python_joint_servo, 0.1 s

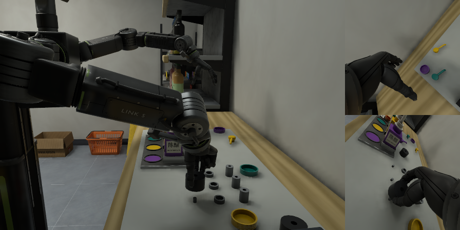R joints 85 86 -103 92 124 -52 -66, 447 -430 931, 0 0 -100, 58 82 0, 42, tips 13 12 104, 20 67 105, 5 67 105, -8 34 51, -18 33 46. L joints 110 31 -112 76 96 -48 23, 662 129 1092, 1 0 -100, -92 40 0, 81, tips 13 10 103, 18 -89 104, 3 -90 105, -11 -90 102, -24 -88 86. Torso joints 749. Base. Camera 275 -942 1217, 21 95 -24, 98 -22 0
right.servo_j([1.487, 1.499, -1.796, 1.598, 2.172, -0.904, -1.153])
right.gripper.move(0.042)
right.move_thumb(0.013, 0.012, 0.104)
right.move_index(0.020, 0.067, 0.105)
right.move_middle(0.005, 0.067, 0.105)
right.move_ring(-0.008, 0.034, 0.051)
right.move_little(-0.018, 0.033, 0.046)
left.servo_j([1.922, 0.545, -1.961, 1.322, 1.670, -0.839, 0.396])
left.gripper.move(0.081)
left.move_thumb(0.013, 0.010, 0.103)
left.move_index(0.018, -0.089, 0.104)
left.move_middle(0.003, -0.090, 0.105)
left.move_ring(-0.011, -0.090, 0.102)
left.move_little(-0.024, -0.088, 0.086)
torso.move(0.749)
base.move(0.000, 0.000, 0.000)

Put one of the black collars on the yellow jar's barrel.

right.servo_j([1.541, 1.461, -1.734, 1.662, 2.145, -1.046, -1.151])
right.gripper.move(0.027)
right.move_thumb(0.014, 0.023, 0.103)
right.move_index(0.019, 0.061, 0.104)
right.move_middle(0.005, 0.061, 0.104)
right.move_ring(-0.008, 0.034, 0.049)
right.move_little(-0.017, 0.034, 0.045)
left.servo_j([1.921, 0.544, -1.961, 1.321, 1.671, -0.839, 0.395])
